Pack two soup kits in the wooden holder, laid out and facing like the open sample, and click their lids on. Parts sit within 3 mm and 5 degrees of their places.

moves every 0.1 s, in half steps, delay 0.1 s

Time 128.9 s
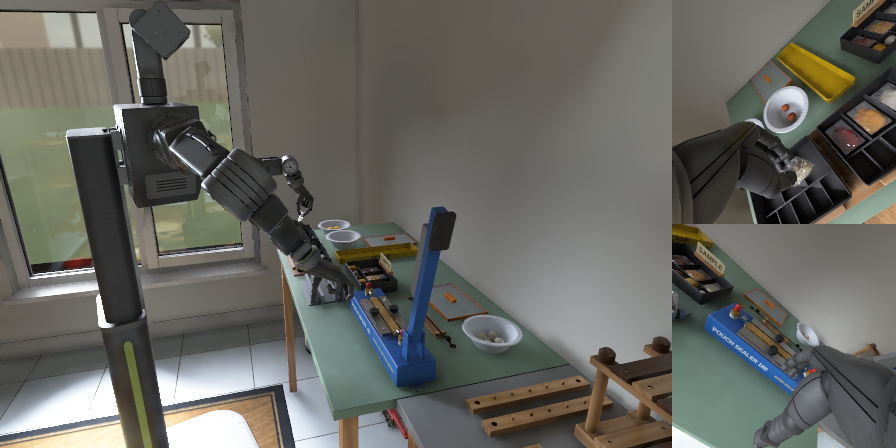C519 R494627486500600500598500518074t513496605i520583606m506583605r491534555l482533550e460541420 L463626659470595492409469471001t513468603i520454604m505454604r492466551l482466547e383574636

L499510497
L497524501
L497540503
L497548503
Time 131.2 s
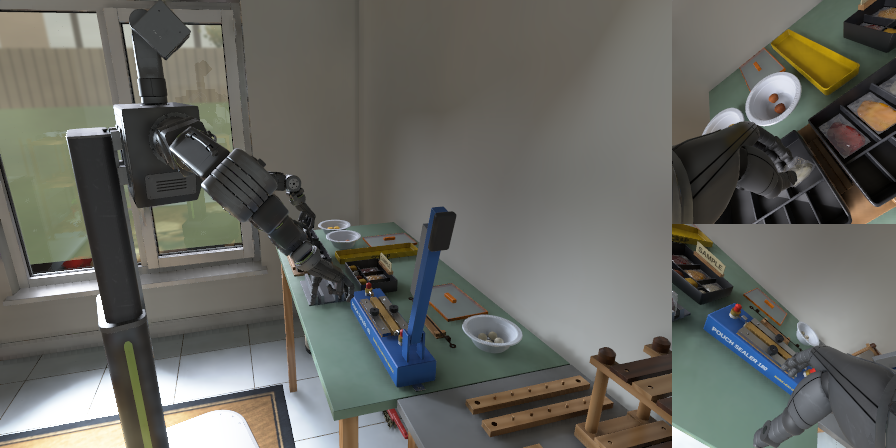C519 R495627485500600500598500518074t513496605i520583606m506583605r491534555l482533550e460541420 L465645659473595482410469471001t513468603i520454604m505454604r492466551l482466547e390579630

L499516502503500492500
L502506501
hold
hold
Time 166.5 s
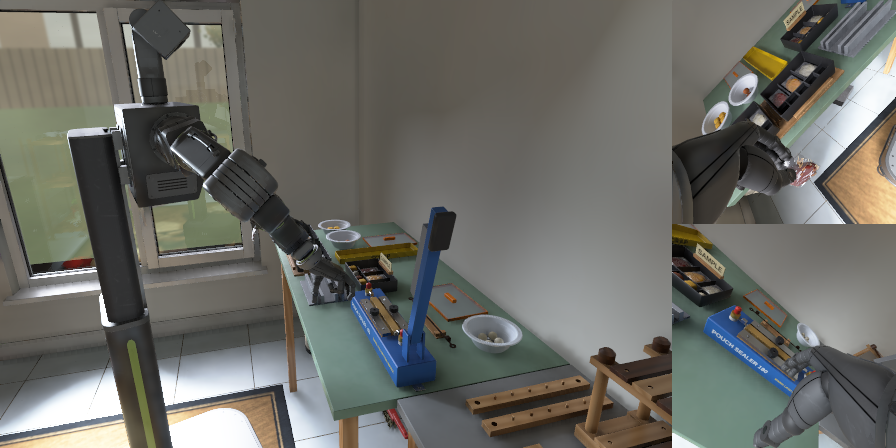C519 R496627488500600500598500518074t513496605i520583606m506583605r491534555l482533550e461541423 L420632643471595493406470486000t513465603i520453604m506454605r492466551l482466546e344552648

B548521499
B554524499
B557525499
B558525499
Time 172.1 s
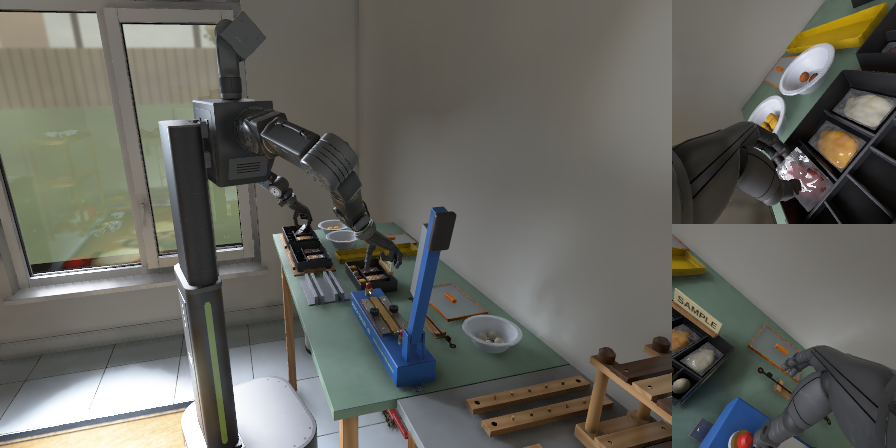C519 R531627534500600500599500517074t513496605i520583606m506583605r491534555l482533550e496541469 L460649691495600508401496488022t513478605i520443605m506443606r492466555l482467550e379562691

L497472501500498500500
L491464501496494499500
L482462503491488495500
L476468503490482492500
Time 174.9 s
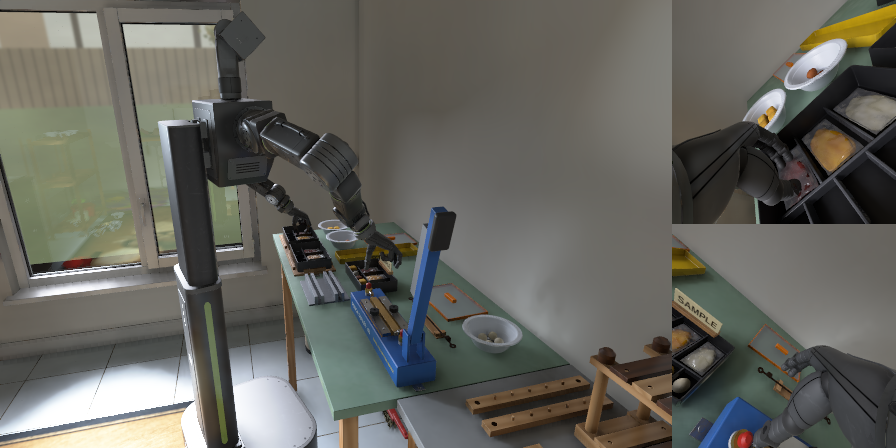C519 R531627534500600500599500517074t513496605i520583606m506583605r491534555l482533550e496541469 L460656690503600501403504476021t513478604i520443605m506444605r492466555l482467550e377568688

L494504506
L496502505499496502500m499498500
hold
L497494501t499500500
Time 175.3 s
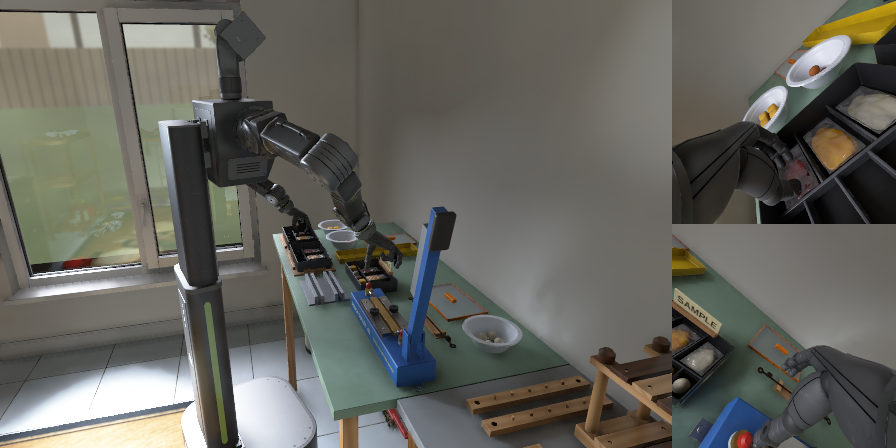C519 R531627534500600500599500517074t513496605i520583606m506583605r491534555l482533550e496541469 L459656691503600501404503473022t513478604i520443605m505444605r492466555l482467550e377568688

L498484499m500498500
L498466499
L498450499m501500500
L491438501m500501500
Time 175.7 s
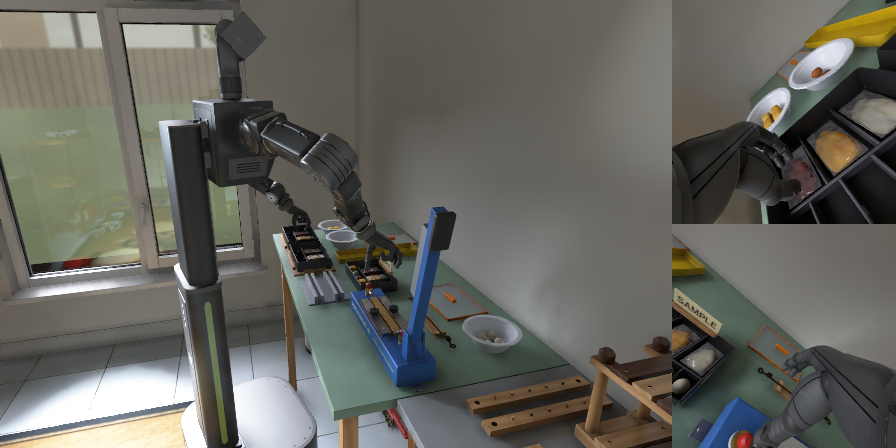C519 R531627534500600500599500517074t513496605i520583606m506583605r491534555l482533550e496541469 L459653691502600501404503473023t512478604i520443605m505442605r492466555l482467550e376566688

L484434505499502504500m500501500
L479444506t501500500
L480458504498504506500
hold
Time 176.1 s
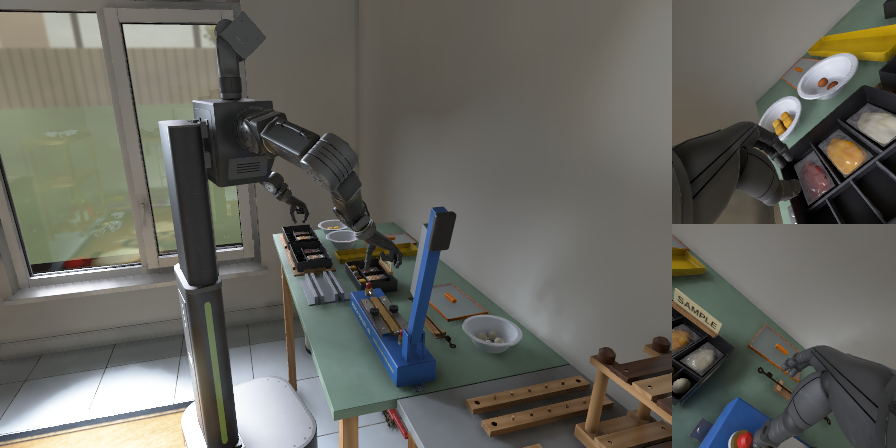C519 R531627534500600500599500517074t513496605i520583606m506583605r491534555l482533550e496541469 L457643692501600501404501474022t512478605i520443605m505443605r492466555l482467550e373558691

L493490502
hold
hold
hold
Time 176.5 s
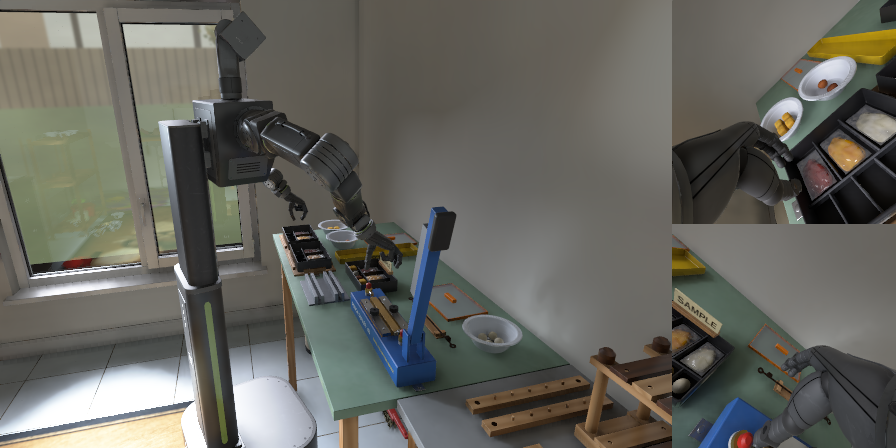C519 R531627534500600500599500517074t513496605i520583606m506583605r491534555l482533550e496541469 L456640692500600500403500475022t513478605i520443605m505443605r492466555l482467550e373554692

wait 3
L501512496499500497500
L506526496
L511544493499502496500
L514558490502504494500e516542491
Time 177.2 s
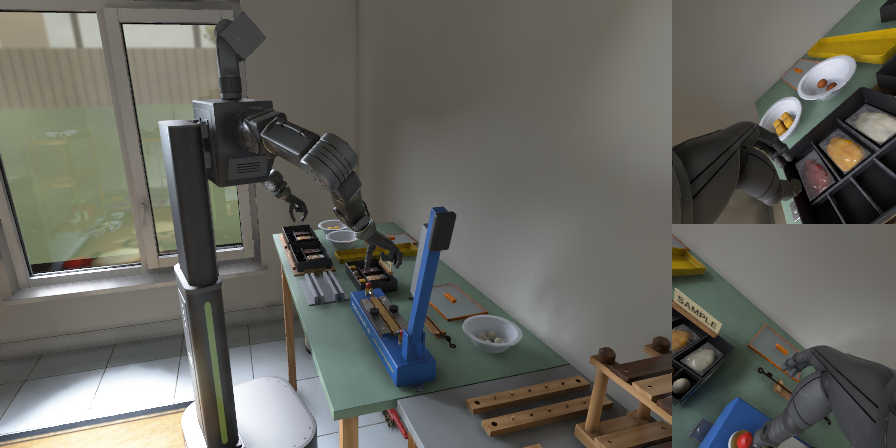C519 R531627534500600500599500517074t513496605i520583606m506583605r491534555l482533550e496541469 L456642692500600500403500475022t513478605i520443605m505443605r492466555l482467550e373555692

L511564491
L509564492
L506552496
L501540496501500498500
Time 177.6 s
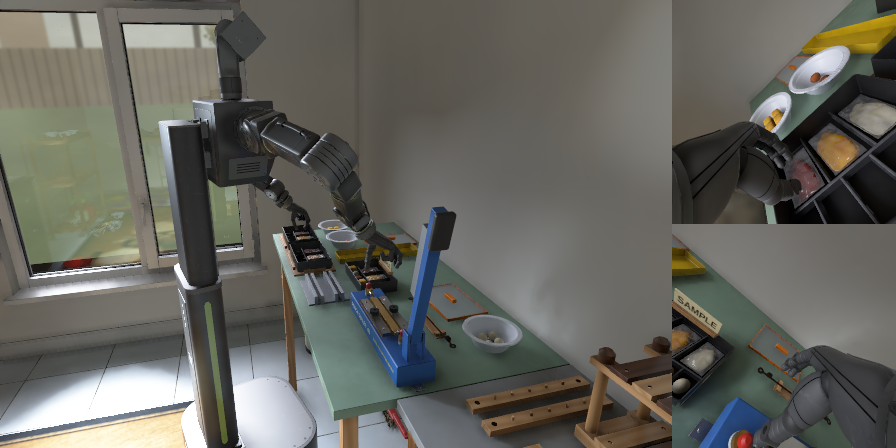C519 R531627534500600500599500517074t513496605i520583606m506583605r491534555l482533550e496541469 L459652691503600500403503476022t513478605i520443605m505443605r492466555l482467550e376563690

L500524500
hold
L500506500500498500500
L503502499500496500500
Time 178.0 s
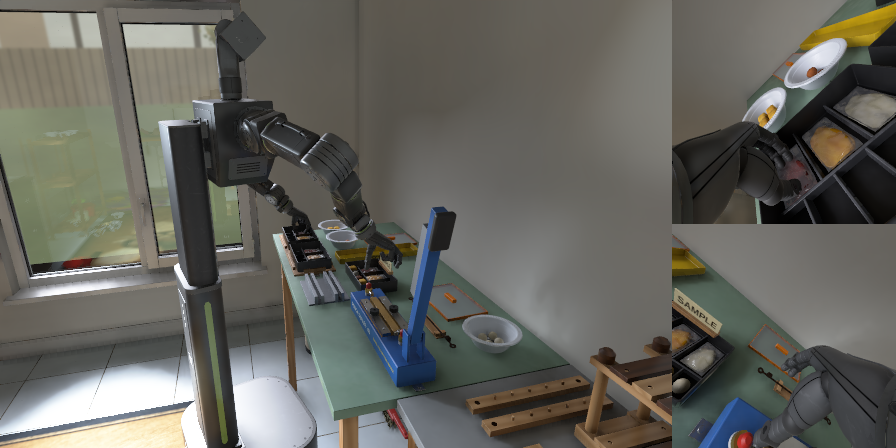C519 R531627534500600500599500517074t513496605i520583606m506583605r491534555l482533550e496541469 L459656691503600501403503476022t513478604i520443605m505443605r492466555l482467550e377567688

L504502499500494500500
L504502499t499500500
L504502499500496500500
L502500501
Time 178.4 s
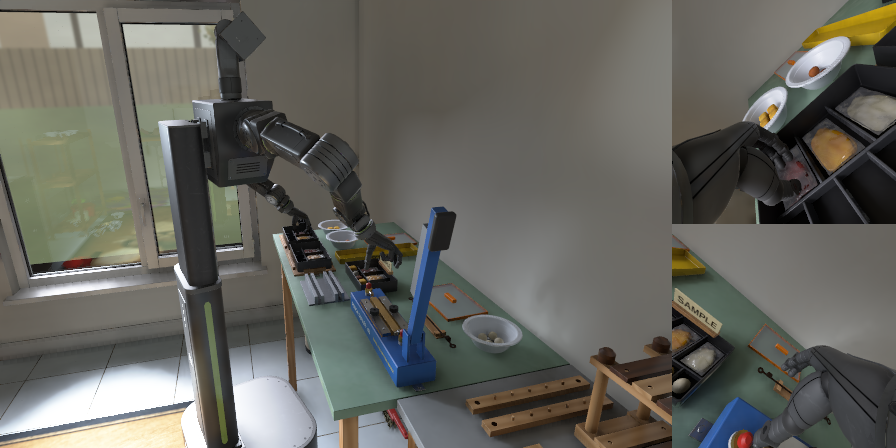C519 R531627534500600500599500517074t513496605i520583606m506583605r491534555l482533550e496541469 L459656690503600501404503474022t513478605i520443605m505445605r492466555l482467550e377568688

L502494501m500498501
L500484500m500497501
L500464500t500499500
L496448501
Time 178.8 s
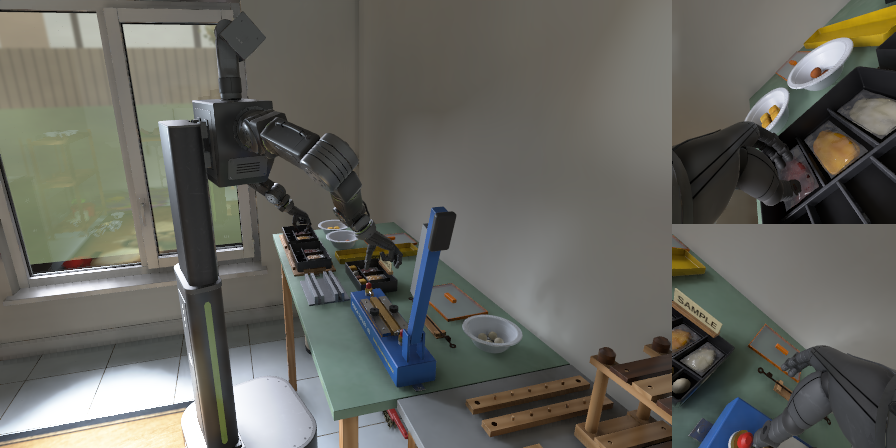C519 R531627534500600500599500517074t513496605i520583606m506583605r491534555l482533550e496541469 L460654690503600501404503473022t512478605i520443605m505444605r492466555l482467550e377567688

L489436503499502502500
L478436508499502504500m500501500
L476446509
L477460507499502504500
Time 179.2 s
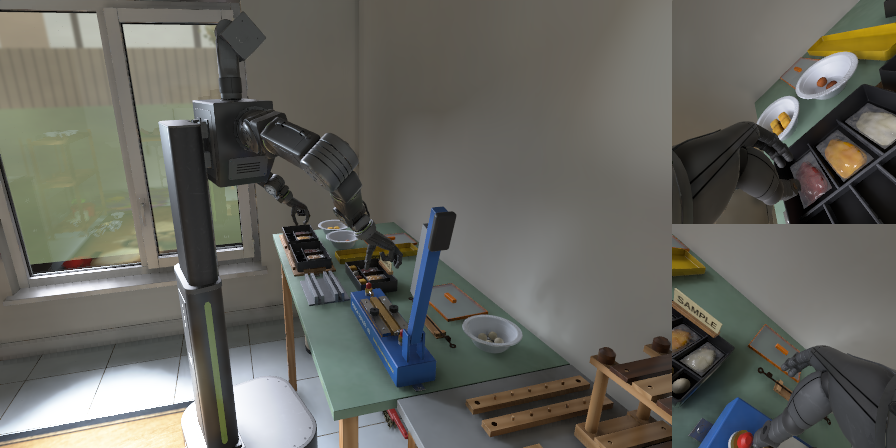C519 R531627534500600500599500517074t513496605i520583606m506583605r491534555l482533550e496541469 L458644691502600500404502474022t512478605i520443605m505443606r492466555l482467550e375560691

L484478505
L491490503499502502500
hold
L498500499
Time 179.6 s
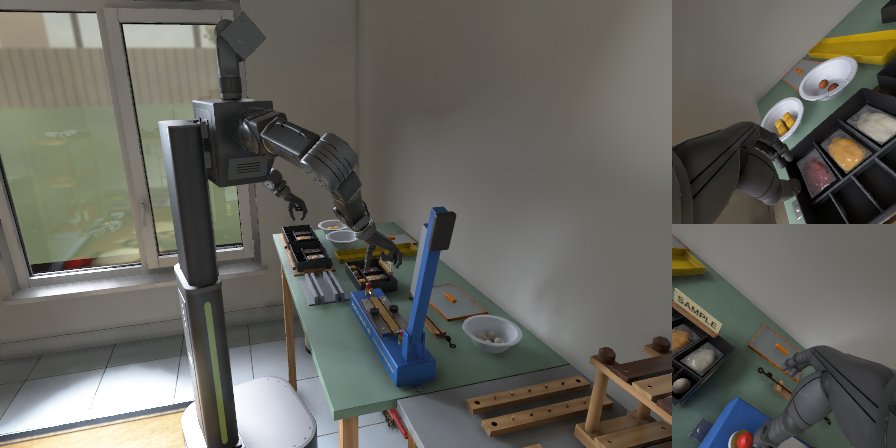C519 R531627534500600500599500517074t513496605i520583606m506583605r491534555l482533550e496541469 L456640692500600500403500474022t512478605i520443605m505444606r492466555l482467550e373554692

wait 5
L492508506
L484514516
L472524528
L464532539
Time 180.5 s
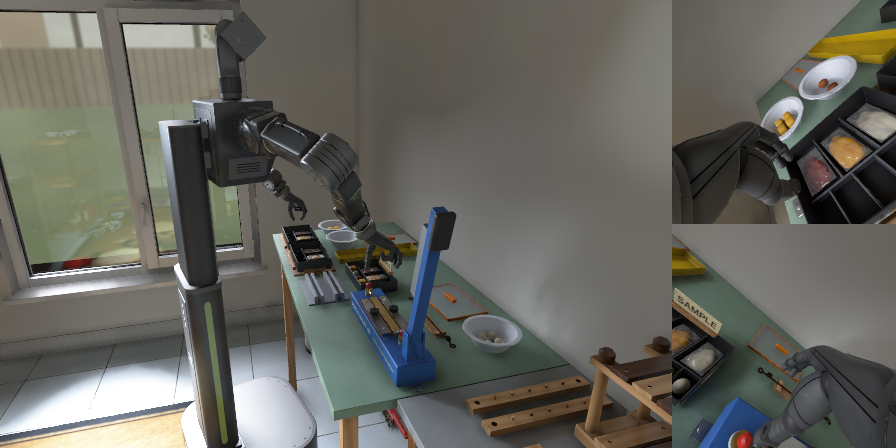C519 R531627534500600500599500517074t513496605i520583606m506583605r491534555l482533550e496541469 L455641693500600500403500475022t512478605i520443605m505444606r492466555l482467550e373553692

L462540538
L465544535
L476540522
L488534511
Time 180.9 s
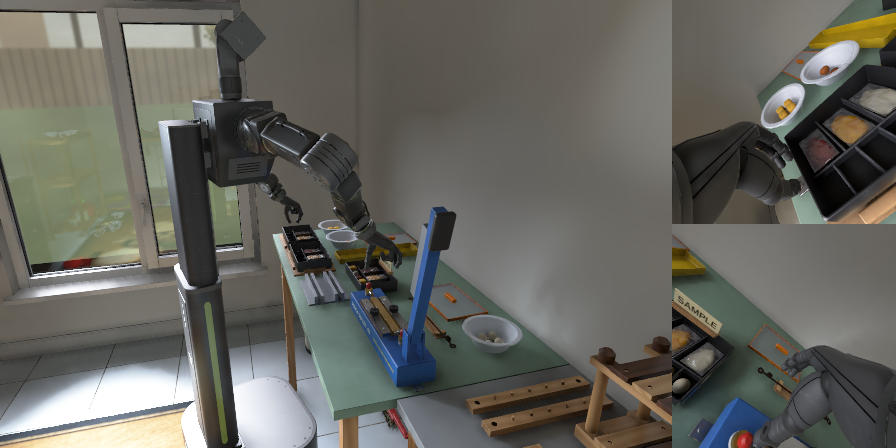C519 R531627534500600500599500517074t513496605i520583606m506583605r491534555l482533550e496541469 L449646699500600500403500475022t512478605i520443605m505444606r492466555l482467550e372553692

L496522501
L499512496
L500506494
L501502492
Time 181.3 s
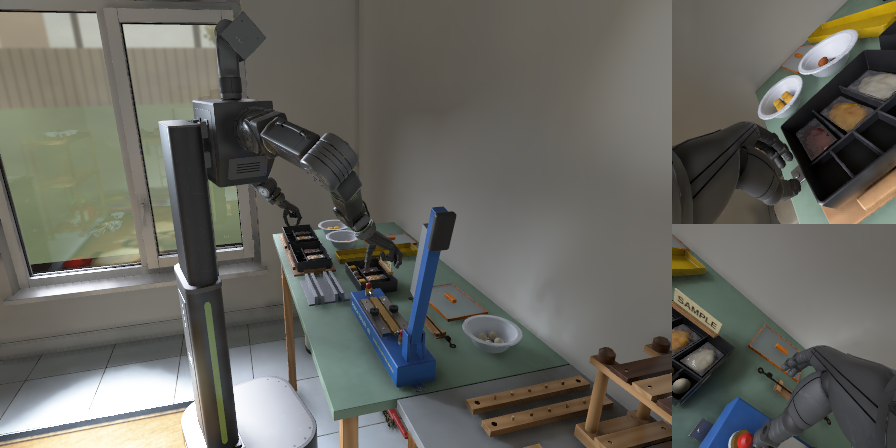C519 R531627534500600500599500517074t513496605i520583606m506583605r491534555l482533550e496541469 L448651700500600500403500475022t512478605i520443605m505444606r492466555l482467550e372556691

hold
hold
L498500499
L497496503
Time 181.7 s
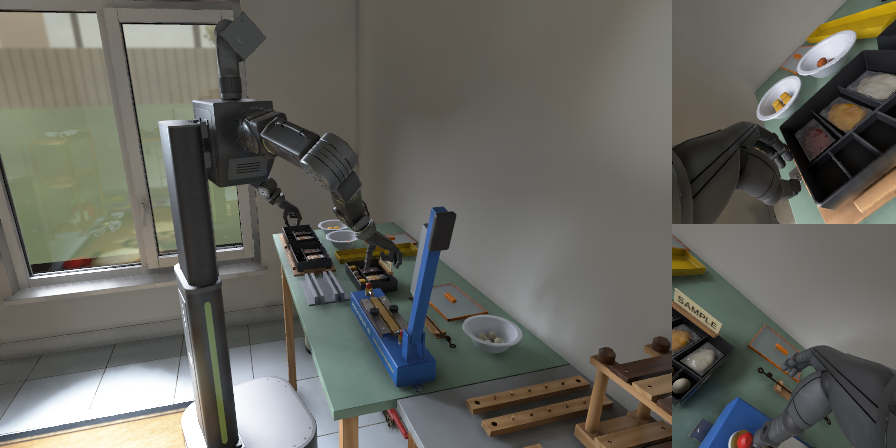C519 R531627534500600500599500517074t513496605i520583606m506583605r491534555l482533550e496541469 L448651699500600500403500475022t512478605i520443605m505444606r492466555l482467550e372556691

L497488503
L497480503
L499470497
L499466496
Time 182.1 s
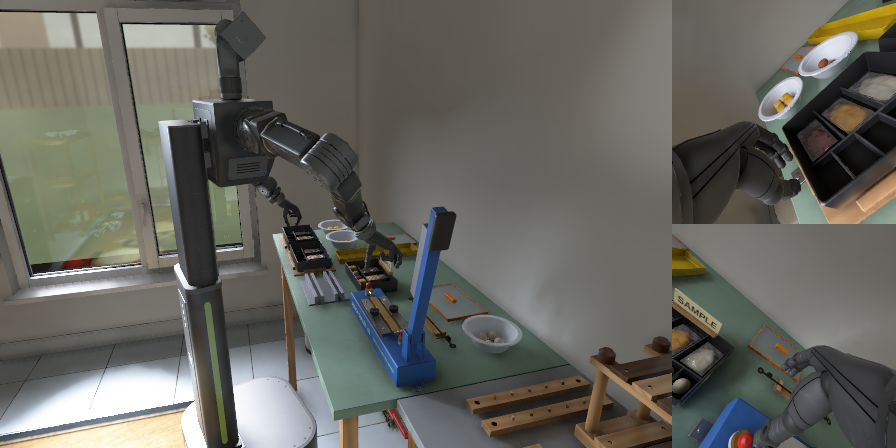C519 R531627534500600500599500517074t513496605i520583606m506583605r491534555l482533550e496541469 L448649700500600500403500475022t512478605i520443605m505444606r492466555l482467550e372555691

L500474494
hold
L499496497
hold
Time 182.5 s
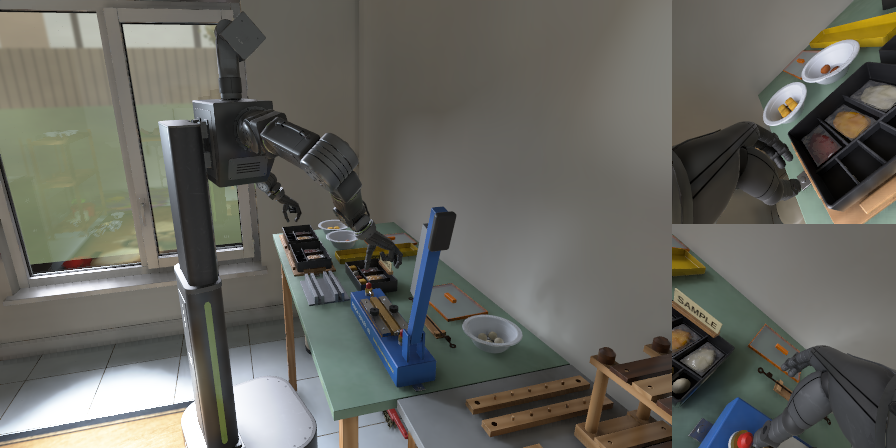C519 R531627534500600500599500517074t513496605i520583606m506583605r491534555l482533550e496541469 L448645699500600500403500475022t512478605i520443605m505444606r492466555l482467550e371551692

hold
Lt500501500
Lt500504501i500495501m500503498
Lt500514502i498485502m499513488
Lt500524500i495475500m499520472
Lt501528498i495474497m500515467
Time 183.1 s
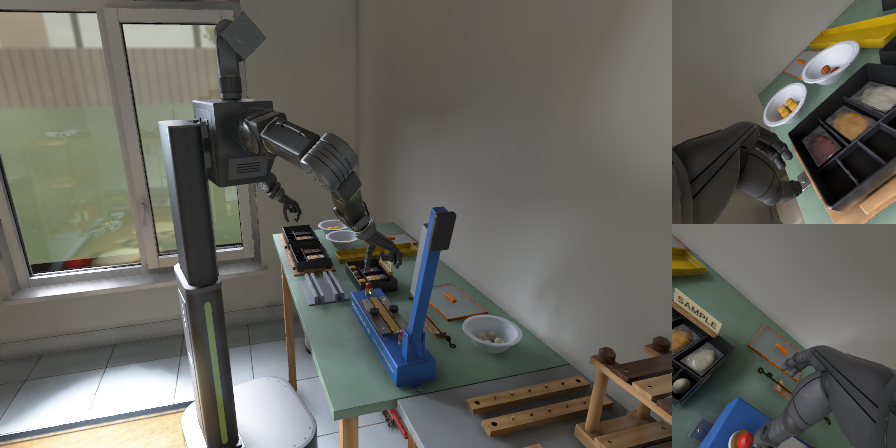C519 R531627534500600500599500517074t513496605i520583606m506583605r491534555l482533550e496541469 L448644699500600500403500475026t512482606i520438607m505448602r492466555l482467550e371551692

Lt501521497i495482496m501507471
Lm501502485
Lt500504499i498497499
Lm500500497
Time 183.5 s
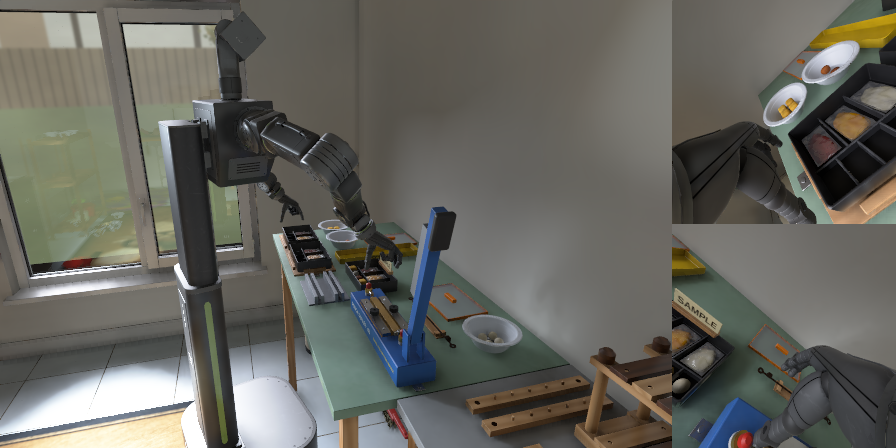C519 R531627534500600500599500517074t513496605i520583606m506583605r491534555l482533550e496541469 L448644699500600500403500475059t513509604i514412604m505464566r492466555l482467550e371551692

hold
Lm500499498
Lt500498501i500507502
L506502496500504500500t500493501i500514502
L516502491500510500500t500488501i500516501
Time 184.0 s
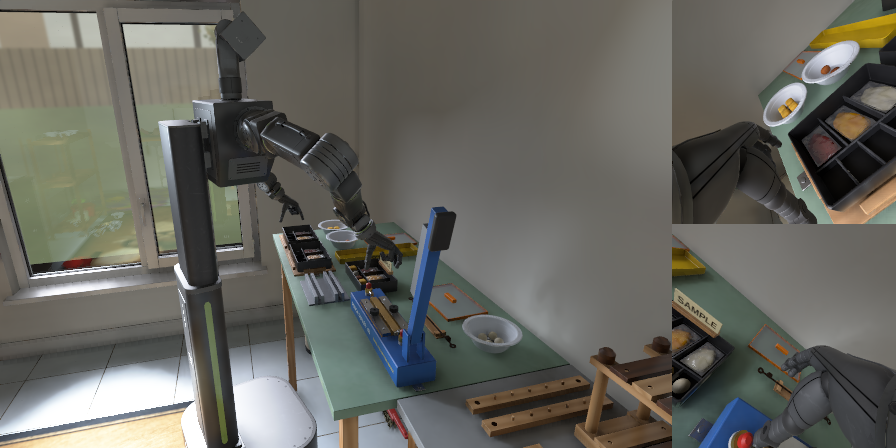C519 R531627534500600500599500517074t513496605i520583606m506583605r491534555l482533550e496541469 L448644699500600500403500475058t513510604i513415605m505463563r492466555l482467550e371551692

L530502485500520500500t500488501i500512500
L543502478500528500500i500511500
L556502472500536500500i500505500
L566502467500542500500t500497498i500505500
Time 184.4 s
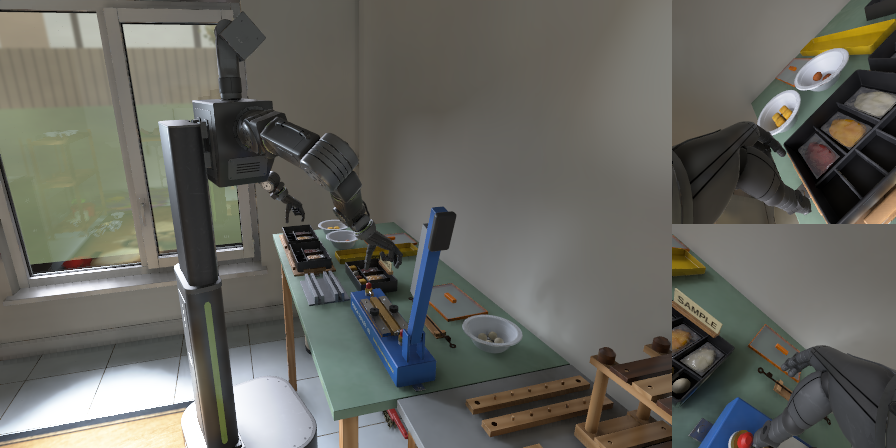C519 R531627534500600500599500517074t513496605i520583606m506583605r491534555l482533550e496541469 L453645697500600500401500485036t513496606i513432605m505463562r492466555l482467550e373553693

L571502463500546500500t500493499i500504500
L574502461500548500500t500491500
L577502460500548500500t500499500
L577502460500548500500t500497500i500506499m500500498r500500499l500500498
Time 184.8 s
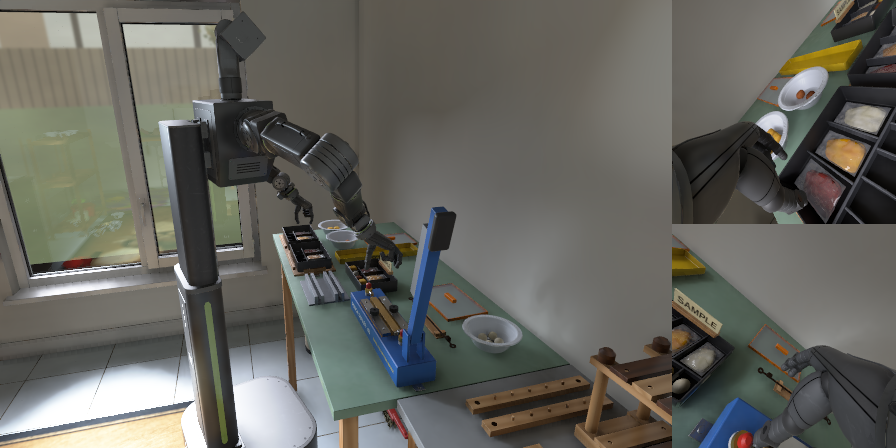C519 R531627534500600500599500517074t513496605i520583606m506583605r491534555l482533550e496541469 L465645691500600500401500510027t513489605i513436605m505463562r492466555l482467550e383556695

L576502462500548500500t500497500i500501500m500500499r500501500l500500499
L576502462501548498500t500495500i500499500m500500501l499500500
L576502462501548498500t500498500i500499500m500500501l500500501
L575502459501548498500t500498500i500499500
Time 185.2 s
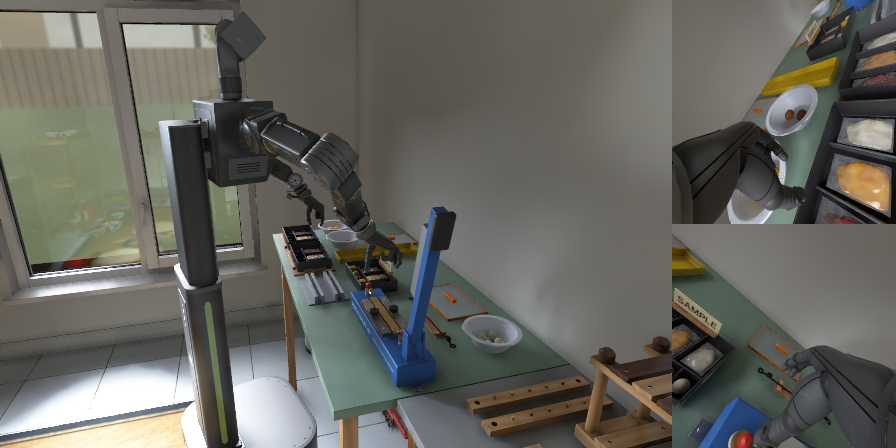C519 R531627534500600500599500517074t513496605i520583606m506583605r491534555l482533550e496541469 L477645685499600500407500536023t513486605i513437605m505464562r492467555l482467550e394560695

L574504461500548500500e582528487
L577504460500548500500
L576504462500548500500
L576502462500548500500
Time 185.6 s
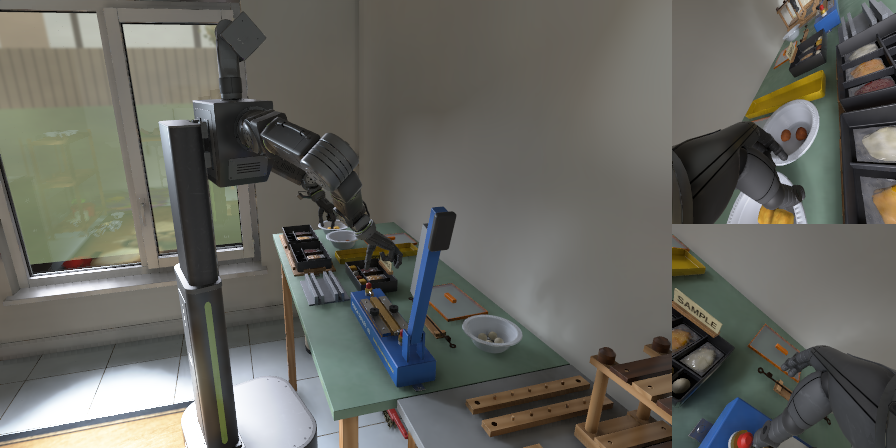C519 R531627534500600500599500517074t513496605i520583606m506583605r491534555l482533550e496541469 L490646679499600500419500559022t513485605i513437605m505463562r492467555l482467550e407566693

L574502461501548498500
L573502463501548498500
L566502465501544498500
L559502469500538500500
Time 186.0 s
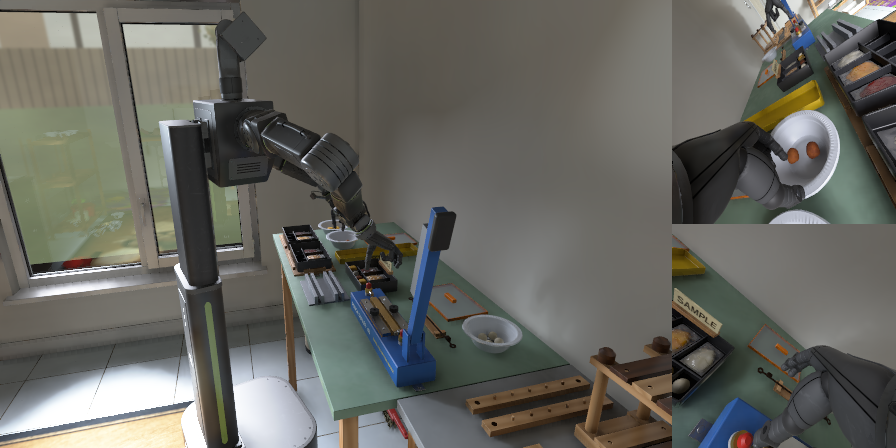C519 R531627534500600500599500517074t513496605i520583606m506583605r491534555l482533550e496541469 L502646673500600500438500579022t513485605i513437605m505463562r492467555l482467550e422570688

L546502475500530500500
L534502482500522500500
L518502489
hold
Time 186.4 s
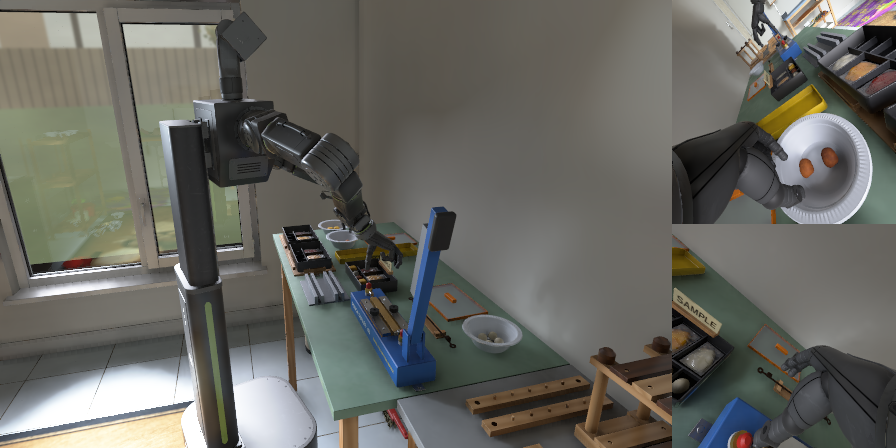C519 R531628534500600500599500517074t513496605i520583606m506583605r491534555l482533550e496541469 L509646669500600500452500588022t513485605i513437605m505463562r492467555l482467550e434572681

hold
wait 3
L497502501
L499502504
hold
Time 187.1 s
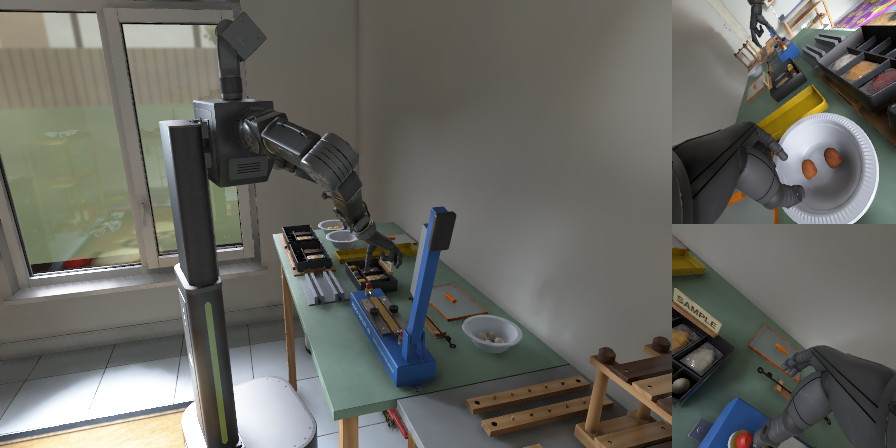C519 R531628534500600500599500517074t513496605i520583606m506583605r491534555l482533550e496541469 L510646669500600500453500588022t513485605i513437605m505463562r492467555l482467550e436572680

hold
L497502501
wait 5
L498508493
L496518486500498500500
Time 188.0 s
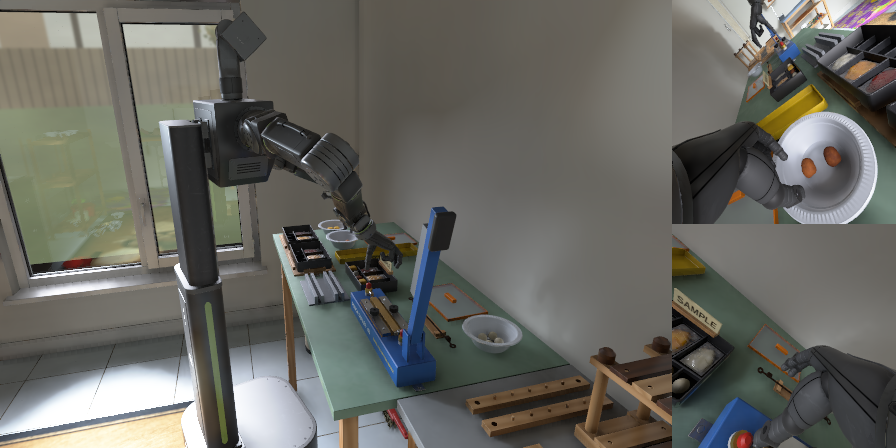C519 R531627534500600500599500517074t513496605i520583606m506583605r491534555l482533550e496541469 L510646669500600500453500588022t513485605i513437605m505463562r492467555l482467550e436572680

L495530477500496500500
L494540473501494498500
L495548477
L496550486
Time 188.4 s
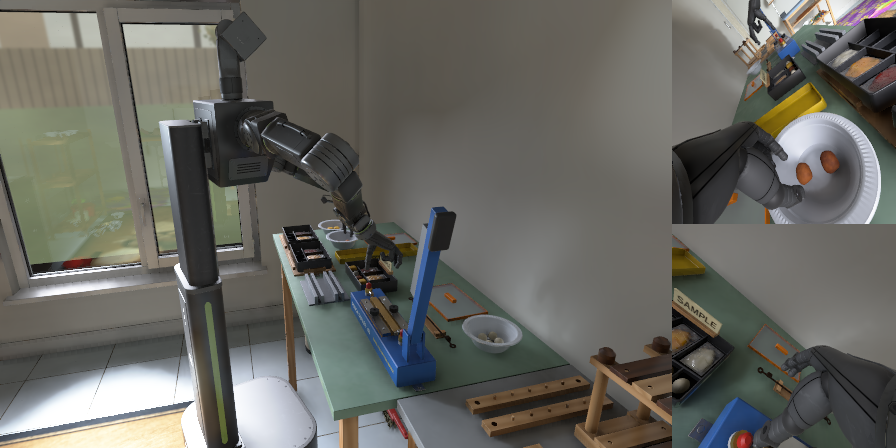C519 R531627534500600500599500517074t513496605i520583606m506583605r491534555l482533550e496541469 L510651666500600500451500587022t513485605i513437605m505463562r492467555l482467550e436574679

L497542495
L498534499
hold
hold
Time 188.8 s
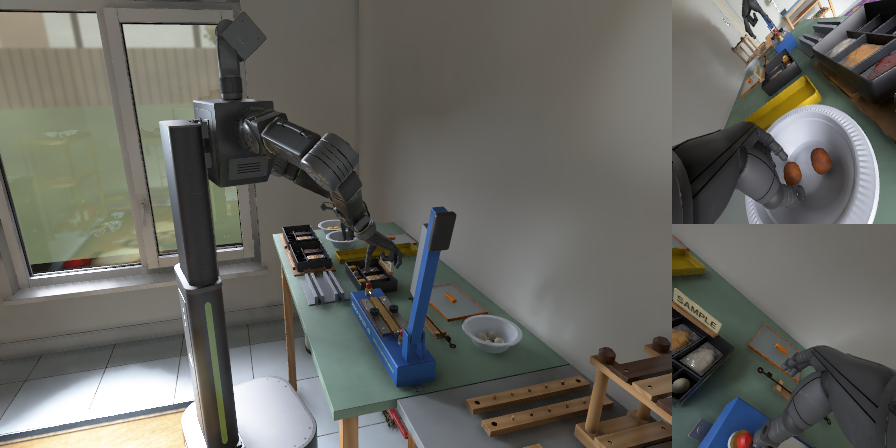C519 R531628534500600500599500517074t513496605i520583606m506583605r491534555l482533550e496541469 L510657665500600500451500587022t513485605i513437605m505463562r492467555l482467550e437578675

hold
hold
Lt500497500i500502500
Lt500491500i500508500
L498502499t500497500i500502500
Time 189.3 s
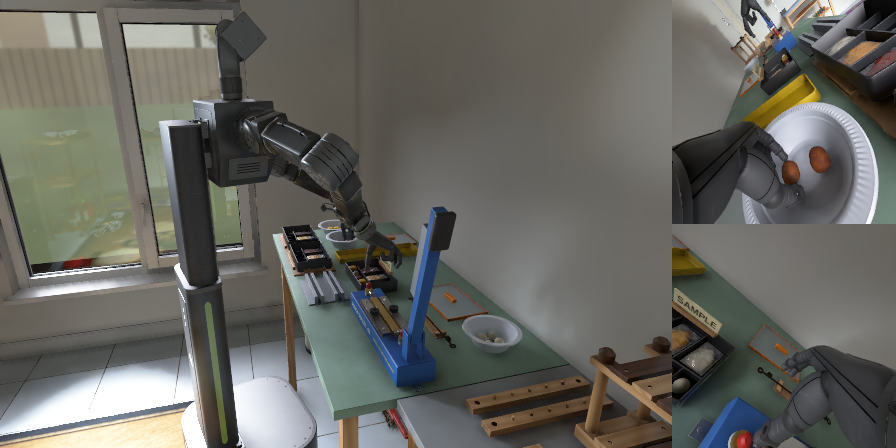C519 R531627534500600500599500517074t513496605i520583606m506583605r491534555l482533550e496541469 L510658665500600500451500587021t513484605i513438605m505463562r492467555l482467550e438578674

Lt499496499i500504499m500500498r500499499l500500499
Lt499497500i499503500m500500501r500499500l501500500
L497502501t500495500i500504500m500500501r500500501l500500501
Lt500496500m500500501l500500501
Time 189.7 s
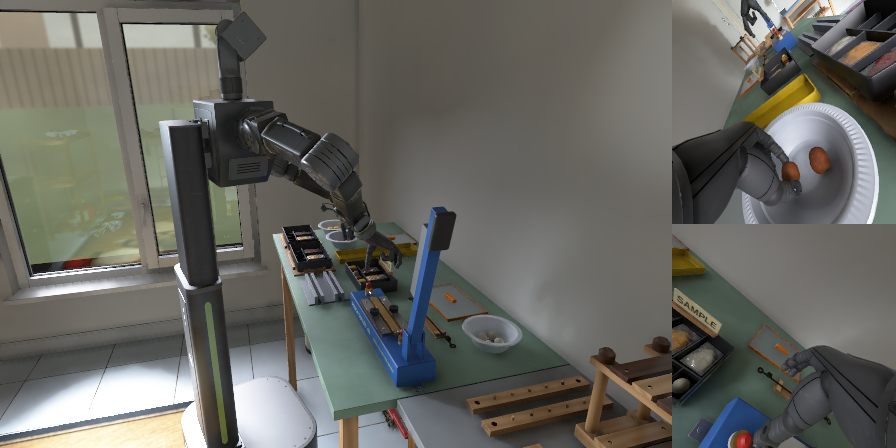C519 R531627534500600500599500517074t513496605i520583606m506583605r491534555l482533550e496541469 L510658664500600500451500587013t513479605i512443605m505464562r492466555l482467550e438578674

Lt500497499r499500500l500500499
Lm500500498r500500498
Lt500496499i500505499m500500497l500500498
Lr500500498l500500498
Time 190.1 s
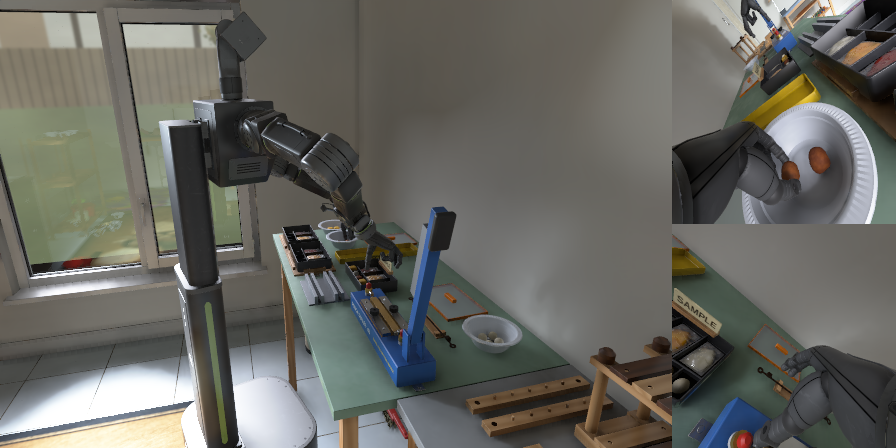C519 R531628534500600500599500517074t513496605i520583606m506583605r491534555l482533550e496541469 L510658665500600500451500587012t513478604i513443605m505464561r492466555l482467549e438578674

Lm500500498r500500498
hold
hold
hold
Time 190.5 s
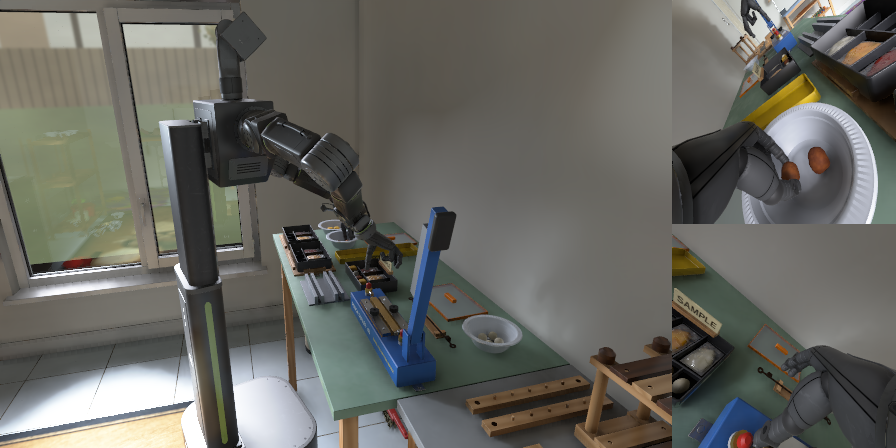C519 R531627534500600500599500517074t513496605i520583606m506583605r491534555l482533550e496541469 L510658665500600500451500587012t512478604i512443605m505463559r492466552l482467548e438578674

hold
hold
L497488501e499484515
L497470501e491476527
L493446502
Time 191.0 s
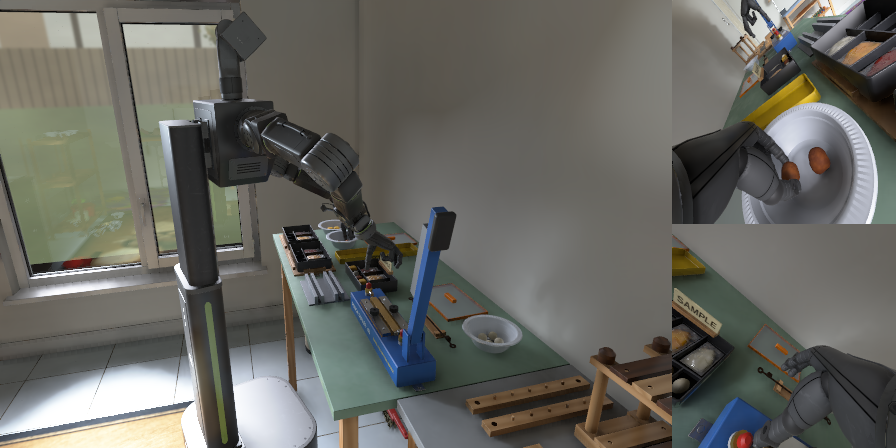C519 R531627534500600500599500517074t513496605i520583606m506583605r491534555l482533550e496541469 L509658665500600500451500587012t512478604i512443605m505463559r492466552l482467548e438578674

L480428502
L454420506
L425422509
L397440512
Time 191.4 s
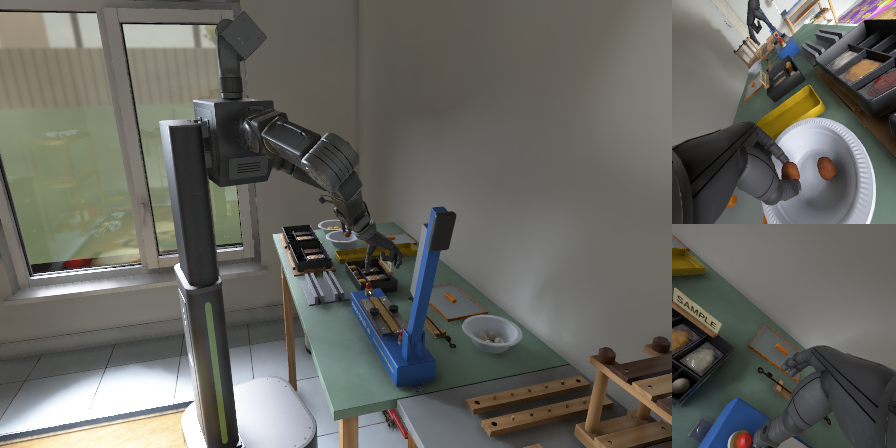C519 R531628534500600500599500517074t513496605i520583606m506583605r491534555l482533550e496541469 L507648665500600501451500587012t512478605i512443605m505463559r492466552l482467548e432572682

L377458514
L367478515e382456549
L365490514
L363498513
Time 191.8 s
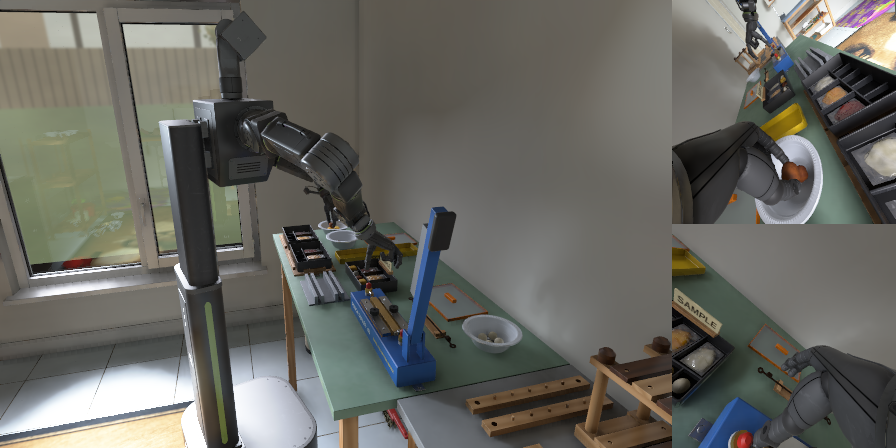C519 R531627534500600500599500517074t513496605i520583606m506583605r491534555l482533550e496541469 L490639667501600501450500587012t512478605i512443605m505463559r492466552l482467548e413566692

L363500513
L364502516
L368502515499500502500
L379506515
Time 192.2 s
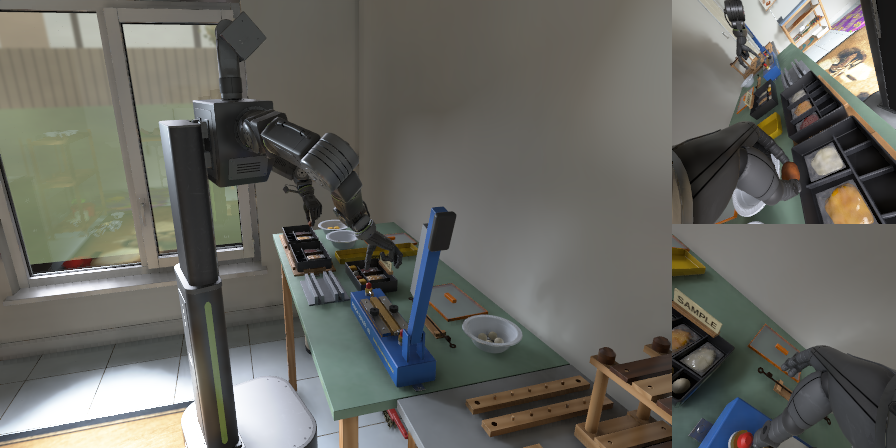C519 R531627534500600500599500517074t513496605i520583606m506583605r491534555l482533550e496541469 L469638669501600501450500587012t512478605i512443605m505463559r492466552l482467548e395559696

L399512513
L428522508
L458528505
L480524502
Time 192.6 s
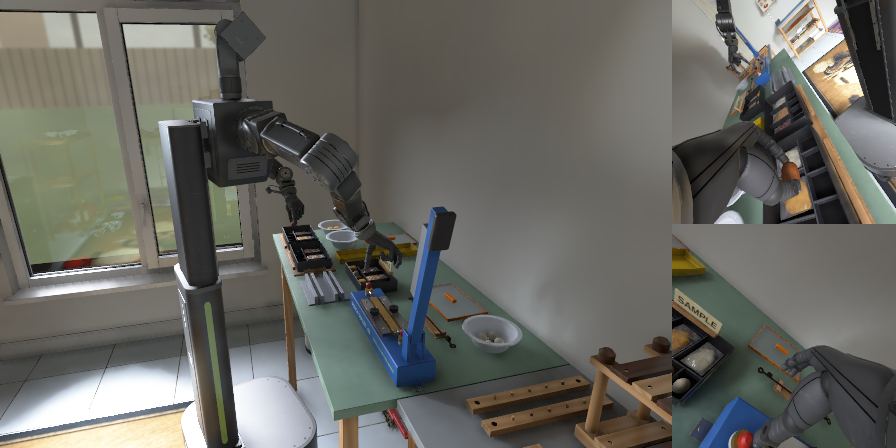C519 R531627534500600500599500517074t513496605i520583606m506583605r491534555l482533550e496541469 L452640671500600500450500587012t512478605i512443605m505463559r492466552l482467548e383553696

hold
hold
hold
hold
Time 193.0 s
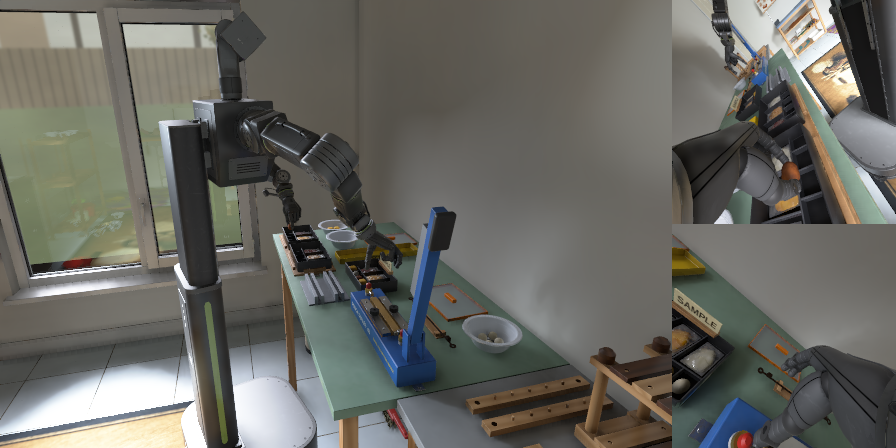C519 R531627534500600500599500517074t513496605i520583606m506583605r491534555l482533550e496541469 L449642672500600500450500587012t512478605i512443605m505463559r492466552l482467548e382554695

hold
hold
L499502497
hold
L499500497
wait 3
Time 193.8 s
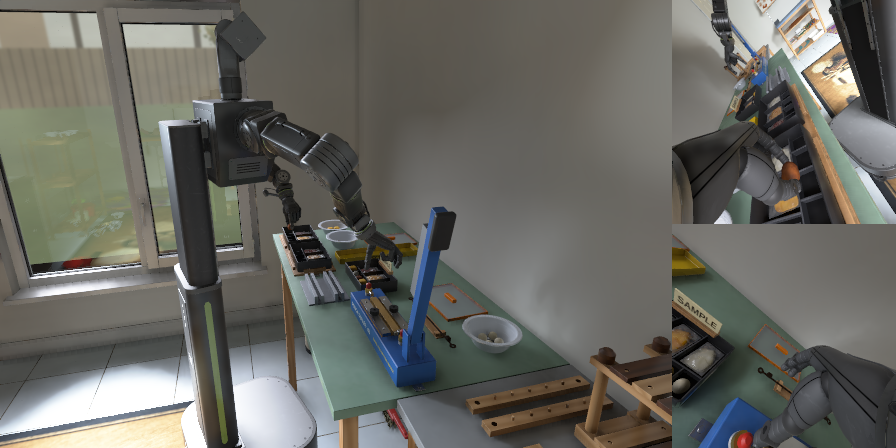C519 R531627534500600500599500517074t513496605i520583606m506583605r491534555l482533550e496541469 L449642672500600500450500587012t512478605i512443605m505463559r492466552l482467548e382554695

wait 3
L498514499
L498528499
L498546499500498500500
L498554499
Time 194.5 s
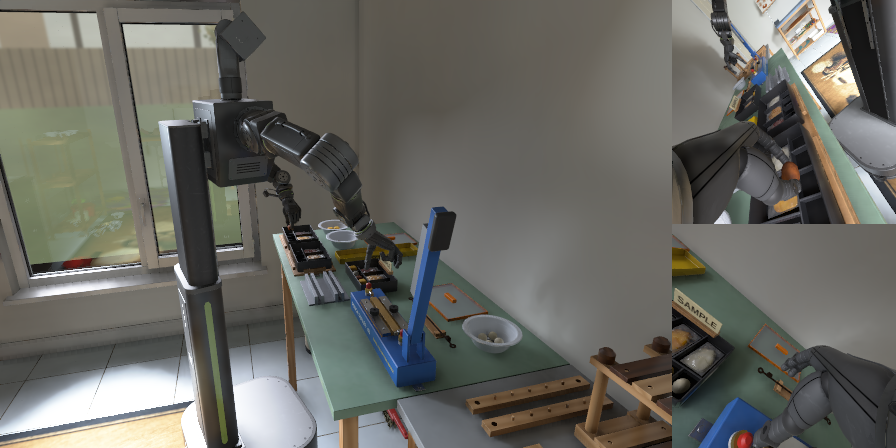C519 R531627534500600500599500517074t513496605i520583606m506583605r491534555l482533550e496541469 L449644671500600500451500587012t512478605i512443605m505463559r492466552l482467548e383555695

L498550499501498498500
L498540499
L498526499
hold
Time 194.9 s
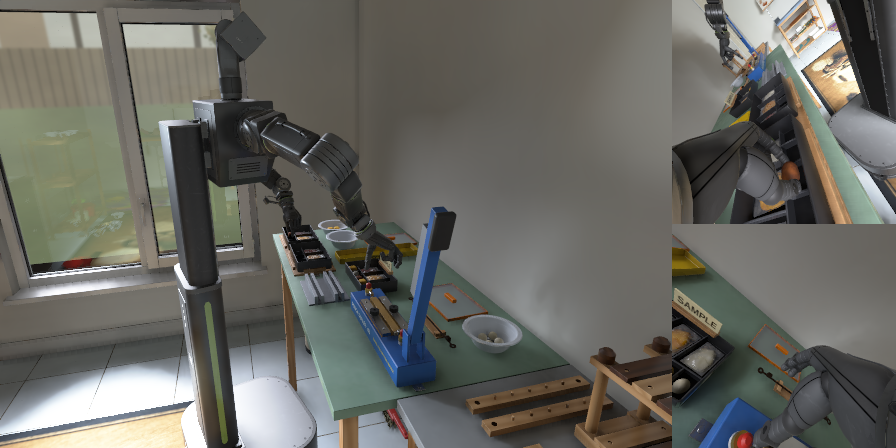C519 R531627534500600500599500517074t513496605i520583606m506583605r491534555l482533550e496541469 L449651672500600500450500586012t512478605i512443605m505463559r492466552l482467548e385560694

hold
hold
hold
Lt500498500i501502500
Lt500499500i500500501
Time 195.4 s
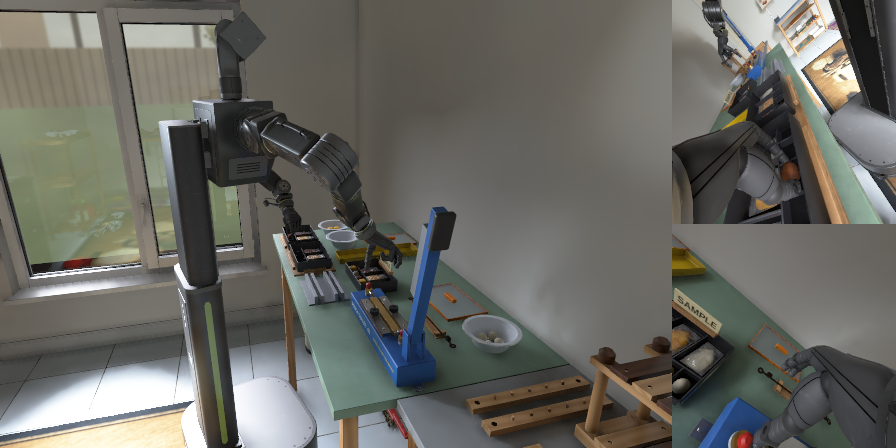C519 R531627534500600500599500517074t513496605i520583606m506583605r491534555l482533550e496541469 L449653671501600500449500586012t512478605i512443605m505463559r492466552l482467548e385561694

Lt500501500i500499500
Lt500502500i499498500
Lt500503500i500497499
Lt500503500i500497500
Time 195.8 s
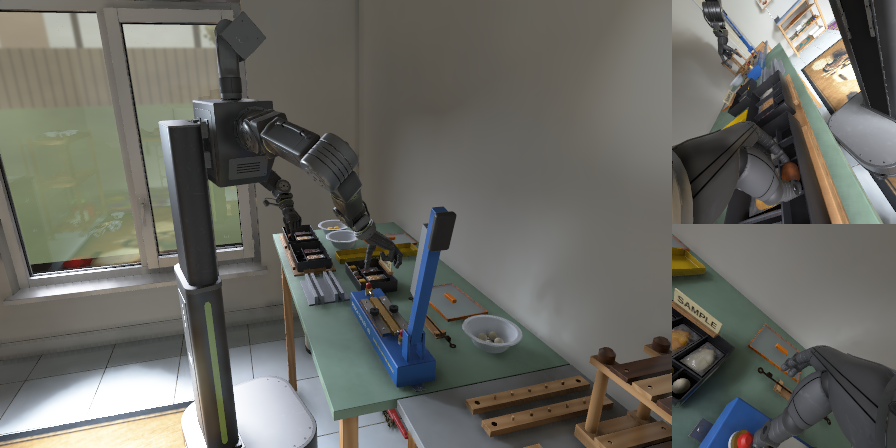C519 R531627534500600500599500517074t513496605i520583606m506583605r491534555l482533550e496541469 L449653671501600500449500586014t512479605i512442606m505464559r492466552l482467548e385560694

Li500497500m500500501r500500501l500500501
Lm500500502r500500502
hold
Lm500500502r500500502l500500502
